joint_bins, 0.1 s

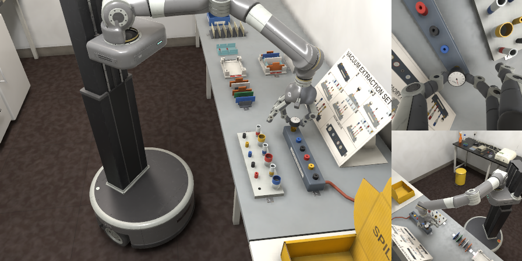R joints -42 84 -64 60 47 84 134, 745 182 100, 0 0 -100, -99 -14 0, 35, tips 0 -30 175, 30 95 176, 0 28 177, -30 95 176. Torso joints 907. Base. Camera 1005 -918 1006, -42 62 -67, 84 54 -3

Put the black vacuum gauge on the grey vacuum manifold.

128 128 128 129 128 127 126 55 128 124 129 128 128 128 128 133 129 128 128 128 128 128 128 128
